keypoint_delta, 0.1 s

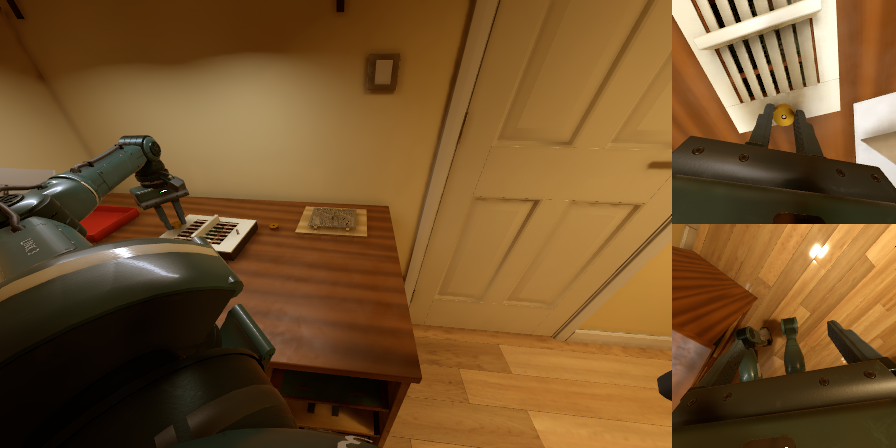R 365 246 48, 0 100 0, 71 0 -71, 110. L -465 360 539, 0 100 -1, -60 -1 -80, 27. Base. Head 45 34. Camera 413, 0 56 83, 100 0 0

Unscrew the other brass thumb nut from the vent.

R500500500 L501500501521500496475500504 B500500500
